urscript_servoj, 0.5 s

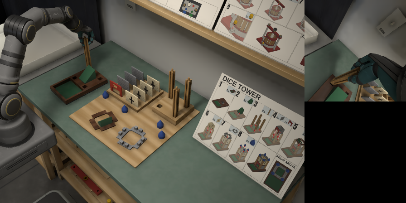R joints -17 32 13 84 -34 39 51, 568 219 191, -6 4 -100, 100 -4 -6, 13, tips 11 26 106, 19 52 104, 3 51 103. Torso joints 578. Base. Camera -192 -1021 1119, 51 53 -68, 72 -70 0
servoj([-0.2886, 0.5553, 0.2281, 1.4618, -0.5921, 0.6733, 0.8871])
rq_move(215)
set_thumb([0.011, 0.026, 0.106])
set_index([0.019, 0.052, 0.104])
set_middle([0.003, 0.051, 0.103])
set_torso([0.578])
set_base([0.000, 0.000, 0.0000])

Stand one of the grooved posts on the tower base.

servoj([-0.2747, 0.5796, 0.2522, 1.4541, -0.6273, 0.6783, 0.8885])
rq_move(255)
set_thumb([0.012, 0.040, 0.102])
set_index([0.018, 0.045, 0.101])
set_middle([0.003, 0.045, 0.100])
set_base([0.000, 0.000, -0.0003])
